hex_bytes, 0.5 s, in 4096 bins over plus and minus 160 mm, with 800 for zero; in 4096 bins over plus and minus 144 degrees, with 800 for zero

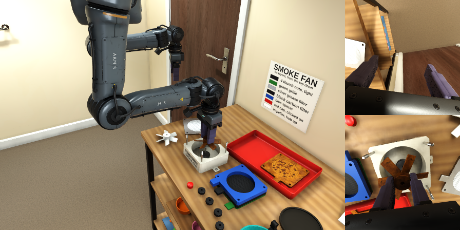R 136 575 735, 1 100 0, -46 0 89, 33. L 10 491 1161, 0 100 0, -12 0 99, 94. Base. Camera 1482, 0 54 84, 100 0 0

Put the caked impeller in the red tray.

3825D8643805803738FFF800800800800800800000800800800
